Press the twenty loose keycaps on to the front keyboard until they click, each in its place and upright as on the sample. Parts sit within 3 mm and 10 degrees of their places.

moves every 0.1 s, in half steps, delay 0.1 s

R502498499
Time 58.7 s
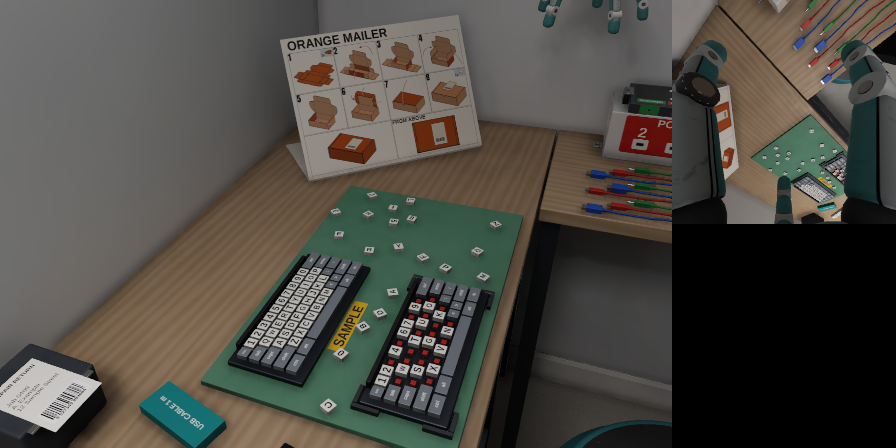C534 R616573521500600500451500413159t500410647i585472647m553573647r447573647l415472647e650450446

R495502496
R486506489500498500500
R468514476500496500500
R448522464500494500500
R430532451500492500500
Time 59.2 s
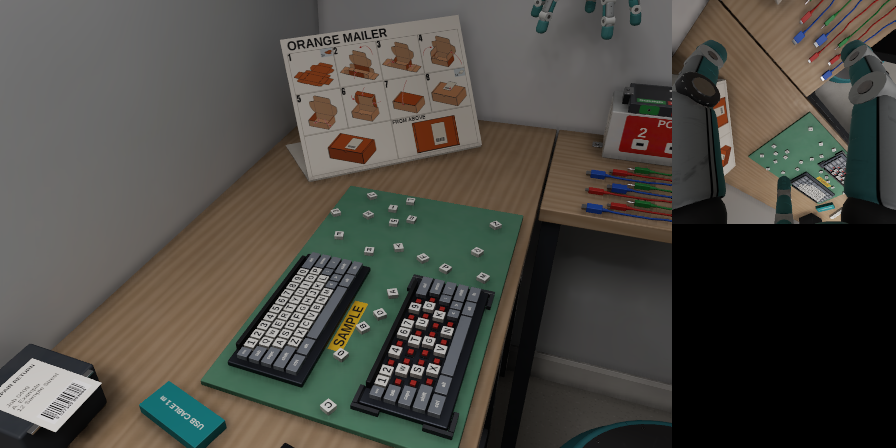C534 R607577515500600500454500411159t500410647i585472647m553573647r447573647l415472647e647451446

R417538444498490501500
R411540440498490501500
R411540440501490502500
R411540440501490502500
R411540440499492503500
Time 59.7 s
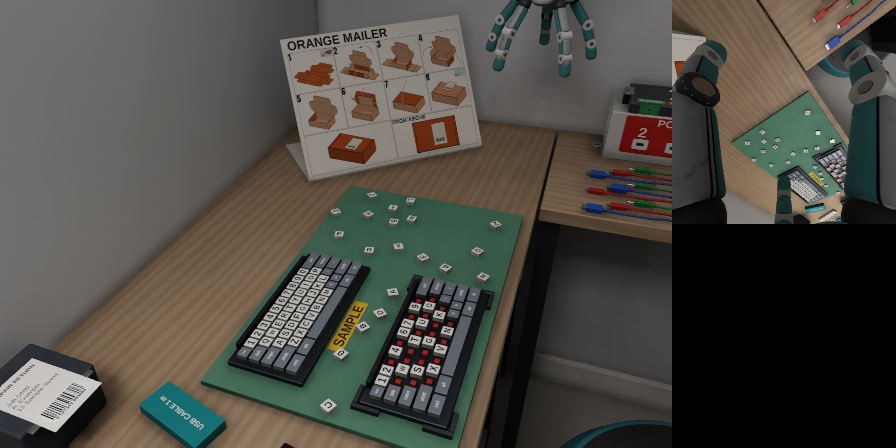C534 R583588499501600500462500408159t500410647i585472647m553573647r447573647l415472647e635454447

R411540440498492501500
R413540439500490500500
R417538444501490502500
R428532452499492503500
R445524463499494503500
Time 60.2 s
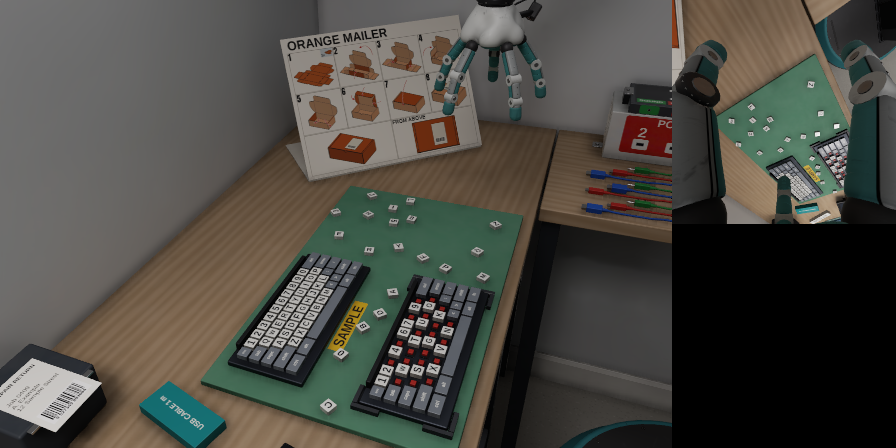C534 R562598485501600500469500405159t500410647i585472647m553573647r447573647l415472647e620461447

R466516477499496503500
R485506488
hold
R503498501
hold
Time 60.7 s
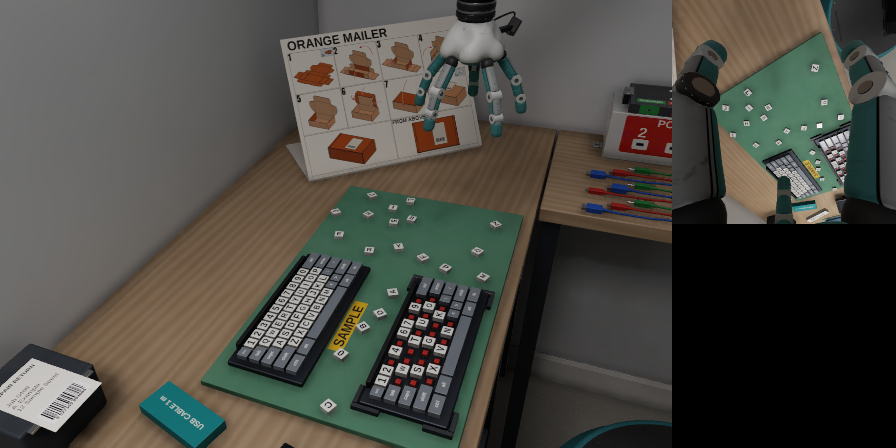C534 R557600482500600500471500404159t500410647i585472647m553573647r447573647l415472647e616463446

hold
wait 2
R504496500
hold
R505498502
hold
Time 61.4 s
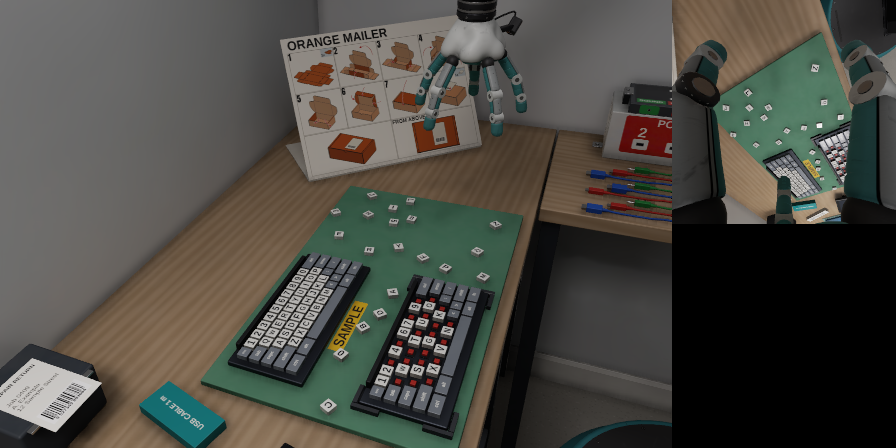C534 R557600482500600500471500404159t500410647i585472647m553573647r447573647l415472647e617463446

hold
R500498487500504500500
R496500471500510500500
R488500446500520500500
R479500421500532500500
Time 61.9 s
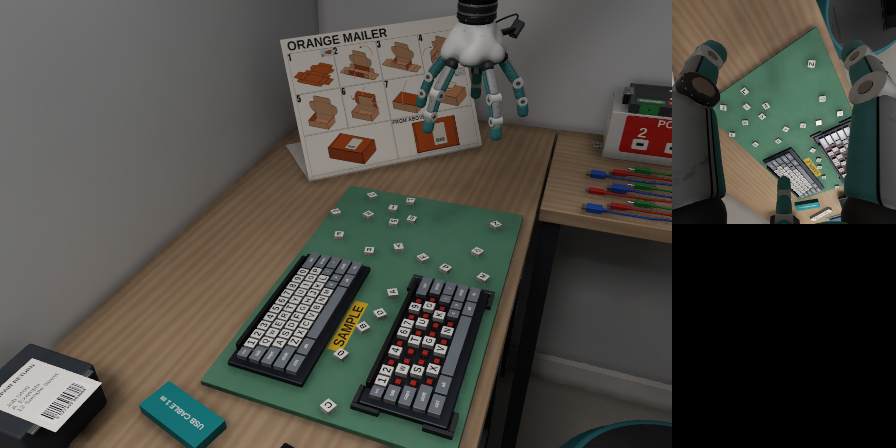C534 R556601476500600500463500407159t500410647i585472647m553573647r447573647l415472647e616462443

R475500398500540500500
R476502387500544500500
R474502383500546500500
R473502381500546500500
R471502382498546501500
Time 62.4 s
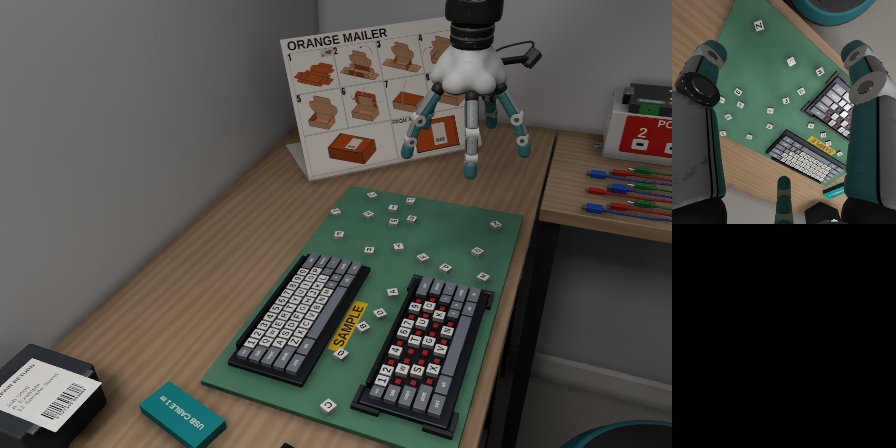C534 R548601446500600501429501429159t500410647i585472647m553573647r447573647l415472647e612461430

R472502384498546501500
R472502384498546501500
R473502386498546501500
R476502396498542501500
R479502412498536501500
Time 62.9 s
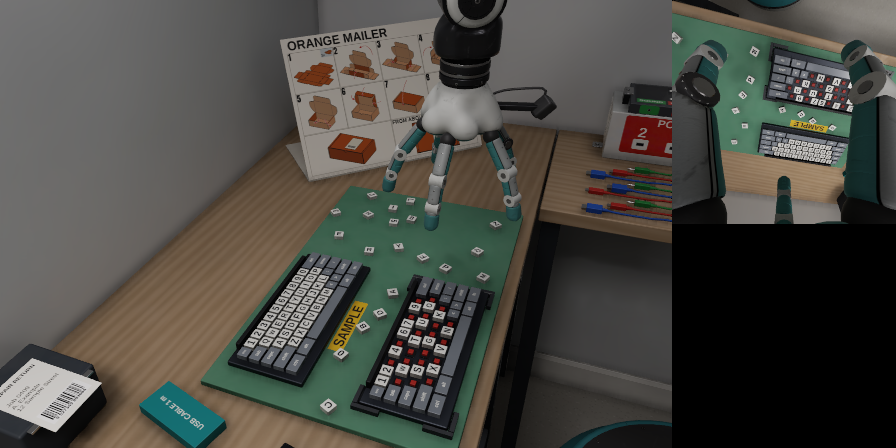C534 R539603412500600501405500467159t500410647i585472647m553573647r447573647l415472647e608464417

R486500438498526501500
R492498463498516501500
R499498485
R503498496
R503498501500500500500
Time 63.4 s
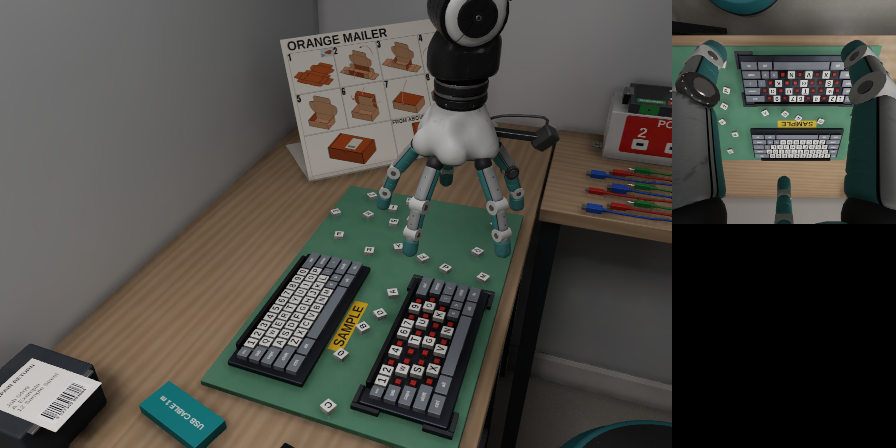C534 R537603405500600500403500477159t500410647i585472647m553573647r447573647l415472647e606465412

R503498501
hold
Rt500505501i496501500m498497500r502497500l504501500
Rt500516504i484505504m490486504r510486504l516505504
Rt500543507i472509506m483476506r517476506l528509506
Rt500546504i472509504m483476504r517476504l528509504
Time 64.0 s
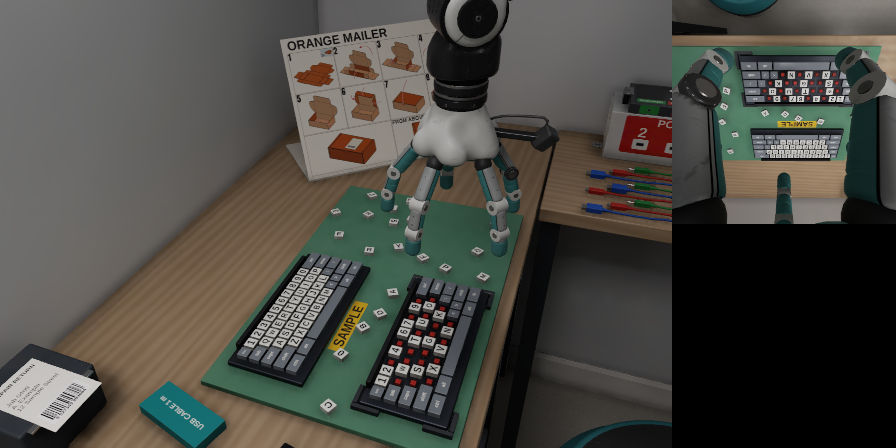C534 R537603405500600500403500477116t500440653i566479651m541556651r459556651l434478651e606465412

Rt500542498i472509501m483476501r517476501l528509501
Rt500527495i473509498m483477498r517477498l527509498
Rt500516494i474509496m484478496r516478496l526509496
Rt500508496i477508495m486481495r514481495l523508495
Ri485505496m490487496r510487496l515505496
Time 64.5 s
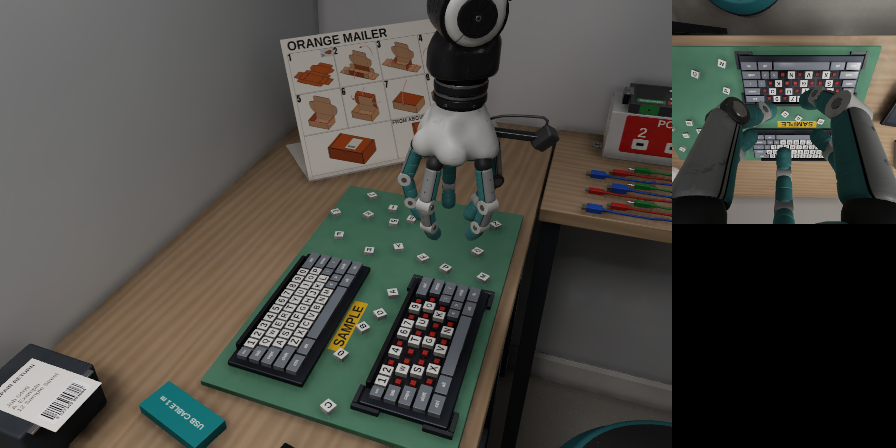C534 R537603405500600500403500477042t500477647i530491649m519525649r481525649l470491649e606465412

hold
hold
hold
R508504512500506500500i499500500l501500500
R515514526500514500500i499500500
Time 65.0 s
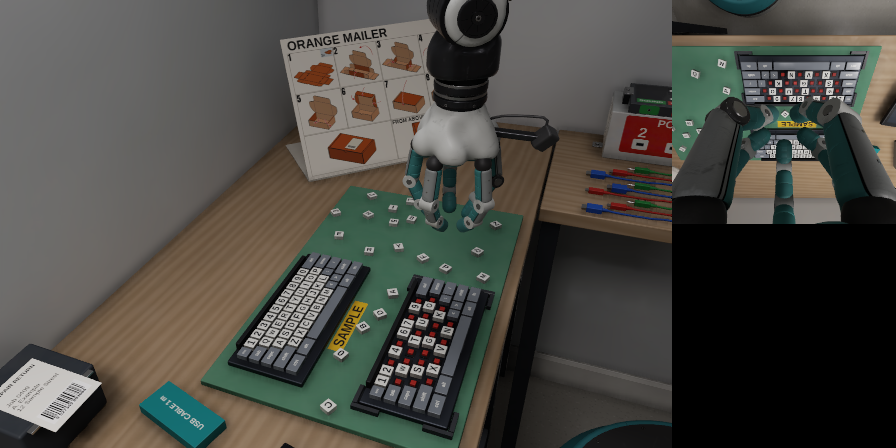C534 R538604406500600500402500480029t500478647i522493646m513518646r487518646l478493646e606465413

R529528548500526500500l501500500
R539540568500538500500
R547552586501548502500
R552560597501554502500
R557562601500558500500
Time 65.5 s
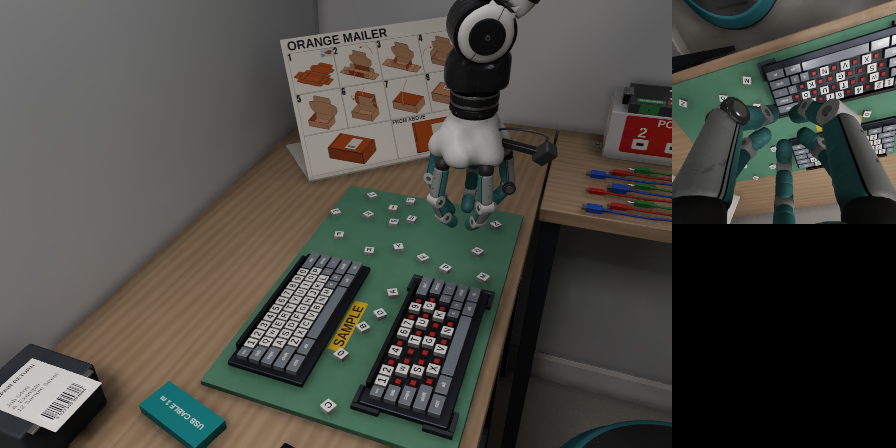C534 R549617427500600500402500521029t500478647i521493646m513518646r487518646l479493646e603468422

R557562601500558500500
R555562602501558502500
R557562601503558501500
R556562600502556499500
R555560598500556500500
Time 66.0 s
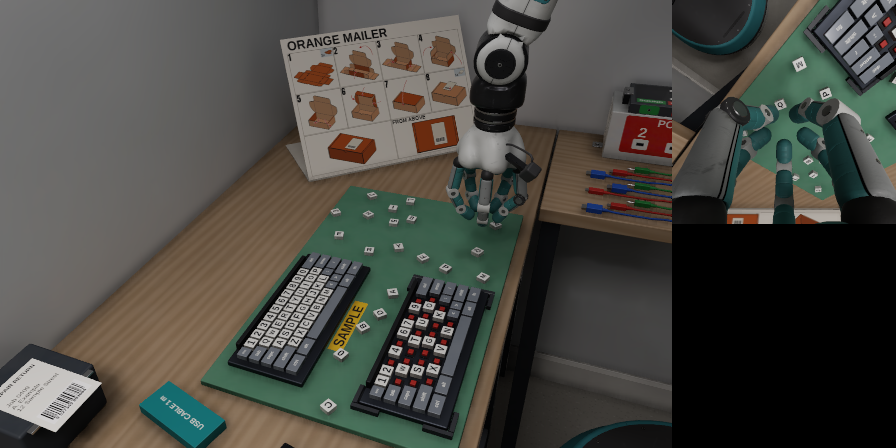C534 R562633452500600500424500565029t500478647i521493646m513518646r487518646l479493646e598476440

R549556592500552500500
R542548577502544499500
R532532553503530501500
R521520532503518501500
R510520515
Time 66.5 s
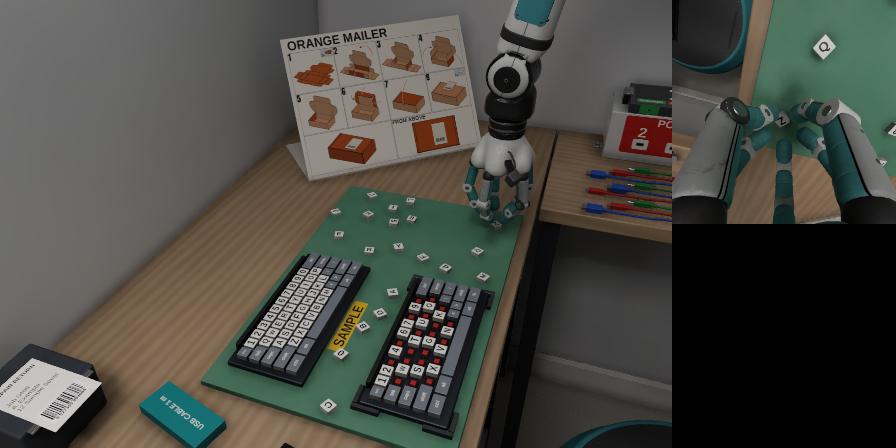C534 R571644470500600500451500587029t500478647i521493646m513518646r487518646l479493646e598485455

R503524505500502500500
R500516500
R502506499
hold
hold
R503504501
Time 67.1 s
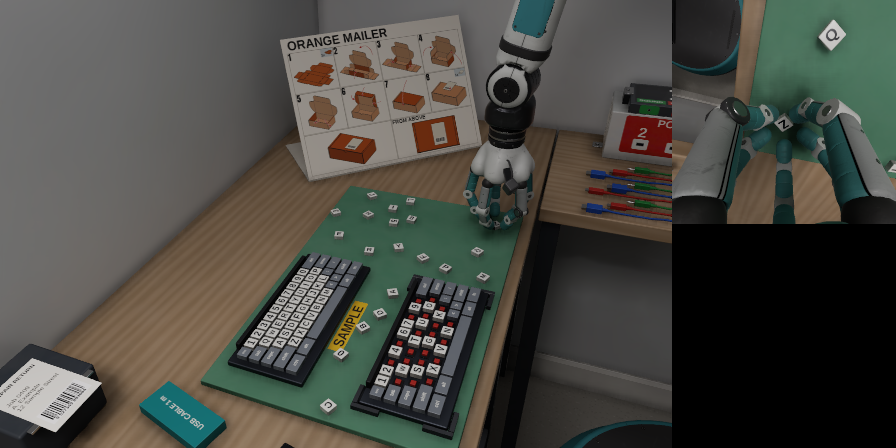C534 R571648470500600500452500588029t500478647i521493646m513518646r487518646l479493646e596488456

R502512504
R502514504
R503514501
R503512501
R503514501
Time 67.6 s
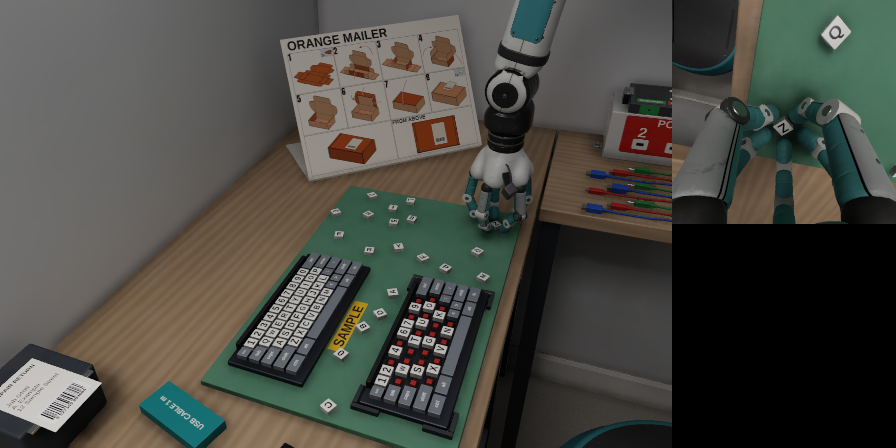C534 R571651471500600500452500588029t500478646i521493646m513518646r487518646l479493646e595490457

hold
hold
R504506500t500503500i497501500m499498500r501498500l503501500
R504498498t500504500i496502500m498497500r502497500l504502500
Rt500505500
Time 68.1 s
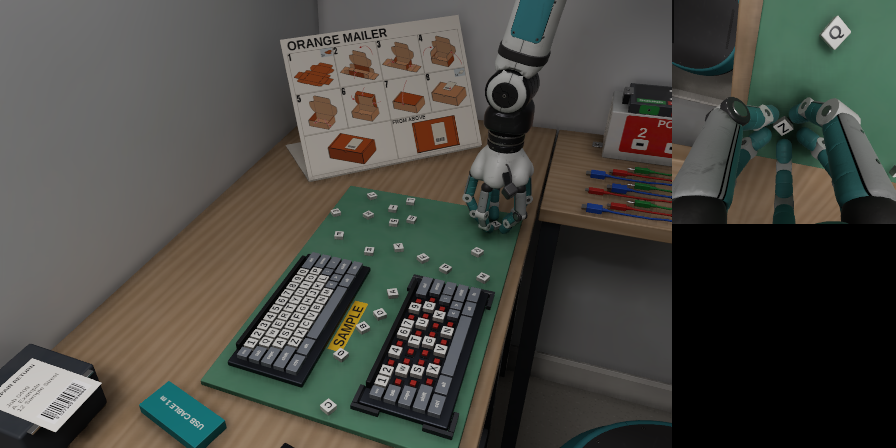C534 R571651471500600500452500588024t500480646i519494646m512516646r488516646l481494646e596490457

R503500501t500505500i495501500m498497500r503497500l504501500
Rt500504500i496501500m498497500r503497500l504501500
R503502501t500502499i499500499m499499499r501499499l501500499
Rt500502499i499500499m499499499r500499499l502501499
Rr500499500
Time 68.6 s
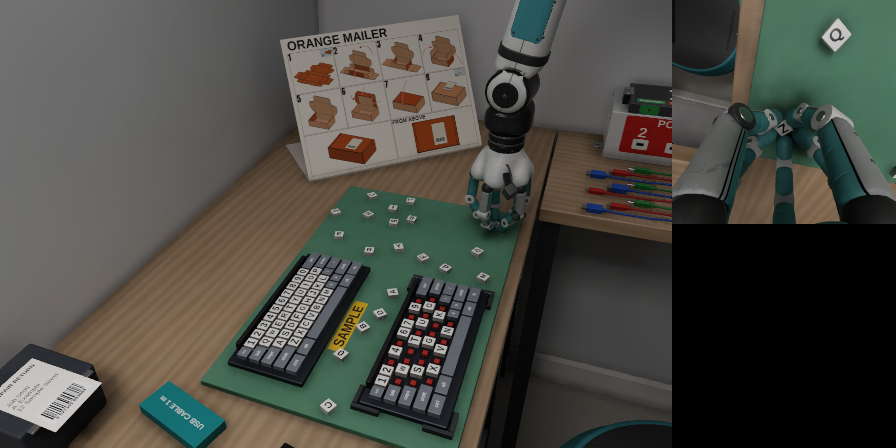C534 R572651471500600500452501588018t500483646i516495646m510514646r490514646l485495646e595490457

hold
hold
hold
R502500504
R502490504
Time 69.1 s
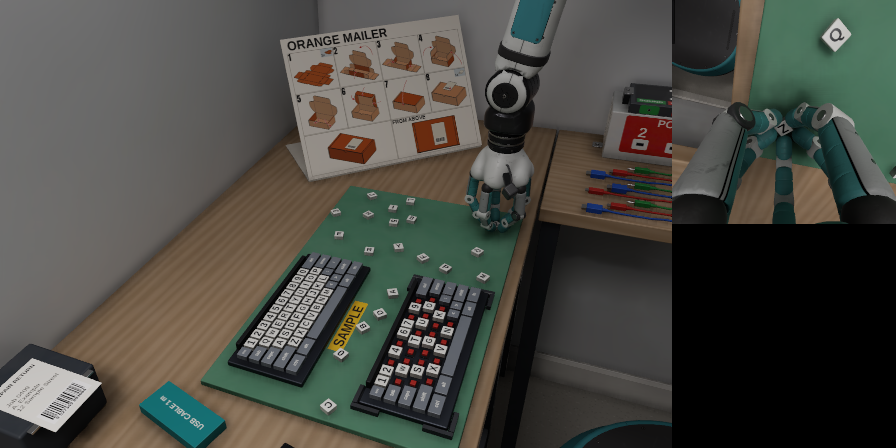C534 R571651471500600500452500588018t500483647i516495646m510514646r490513646l485495646e595490457

R503478501
R503466496
R497460490500498500500
R489468474500494500500
R480480452500490500500
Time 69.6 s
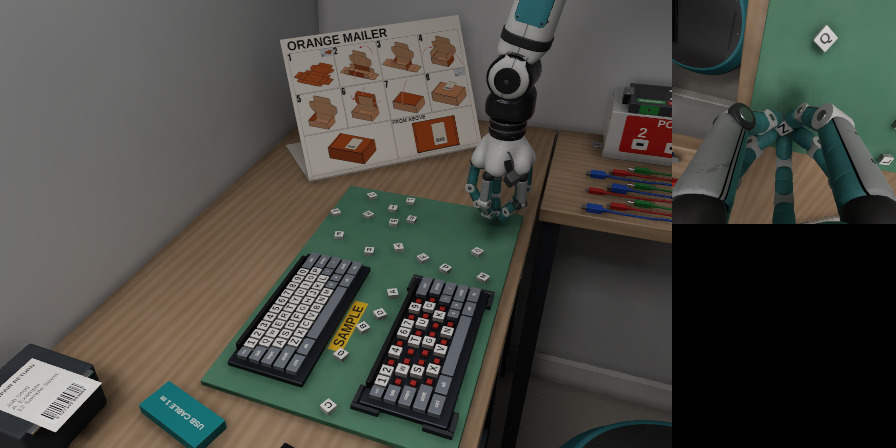C534 R570643467500600500449500586018t500484646i516495646m510514646r490514646l485495646e598484453

R467490427500484500500
R456494406500480500500
R452498394500478500500
R453498391500478500500
R451498392498478501500r501499499
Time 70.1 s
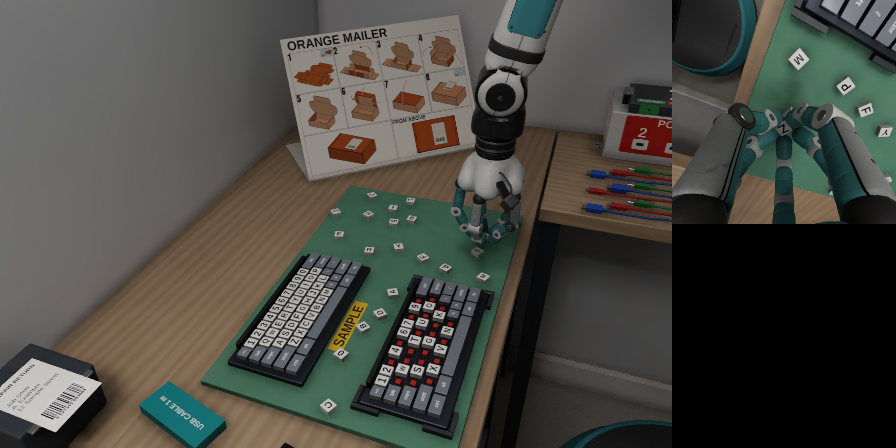C534 R558642443501600501436500576018t500484646i516495646m510514646r490514646l485495646e591483435

R451498392498478501500
R451500392498478501500
R453500391498478501500r500499500
R451498391498478501500
R451498391498476501500i499501500
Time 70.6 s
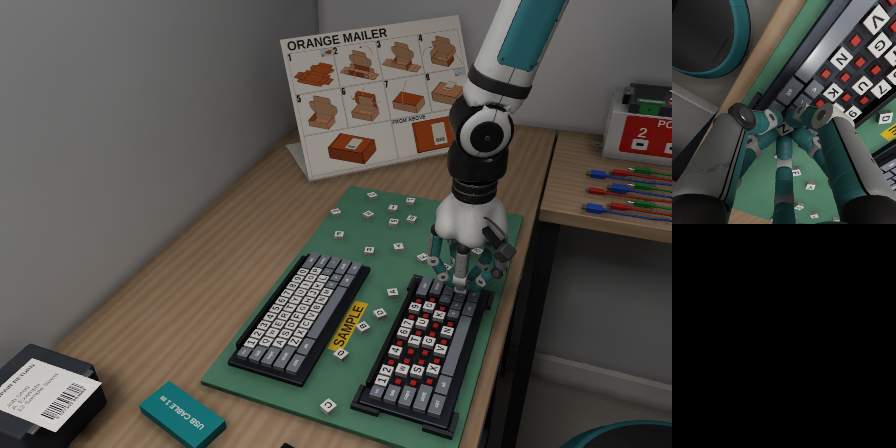C534 R543642410500600501420500560018t500484646i516495646m510514646r490514646l485495646e587487415

R451498392498476501500
R452498394498478501500i499500500
R455500399498480501500
R459502407498482501500
R470504428498486501500m499499500
